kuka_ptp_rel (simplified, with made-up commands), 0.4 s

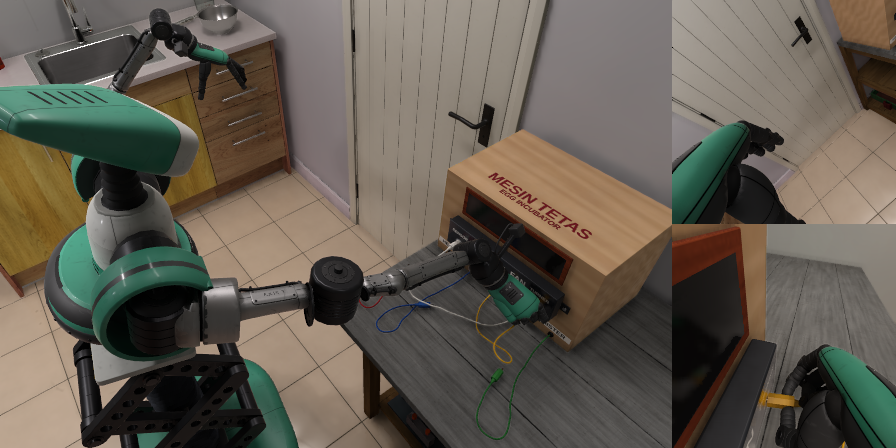R joints 86 12 -92 20 -137 59 -57, 773 -337 101, 50 3 -86, 7 -100 0, 1, tips 11 35 105, 18 58 107, 7 45 63, -10 42 56, -22 42 51. L joints -32 70 85 120 90 -98 10, 342 465 383, 0 0 -100, -100 0 0, 96, tips 15 12 123, 21 -106 124, 4 -106 125, -13 -107 122, -28 -104 102. Torso joints 221. Base. Camera 129 -778 1043, 28 66 -69, 90 -43 -5

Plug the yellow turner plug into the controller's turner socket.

R: PTP_REL {A1 -0.12, A2 -4.06, A3 0.82, A4 -7.05, A5 0.59, A6 -2.11, A7 -2.43}
R: GRIP(0.0)
L: PTP_REL {A1 -0.01, A2 0.03, A3 -0.04, A4 -0.17, A5 -0.01, A6 0.05, A7 -0.11}
SET_base({forward 0.2, left 0.0, turn_left 0.04})
